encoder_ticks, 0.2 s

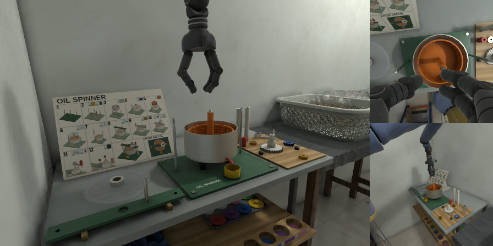R joints 115 21 -118 98 -70 21 -73, 782 -64 289, -2 -2 -100, -53 -85 2, 29, tips 0 -26 176, 15 25 178, -15 25 178. Torso joints 739. Base. Camera 348 505 353, 65 -72 -25, -75 -66 -4
3357,2288,710,3166,1249,2285,1216,29,0,-26,176,15,25,178,-15,25,178,739,0,0,2048

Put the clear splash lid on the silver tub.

3345,2233,721,3103,1244,2304,1237,54,0,-39,176,15,37,178,-15,37,178,738,0,0,2048
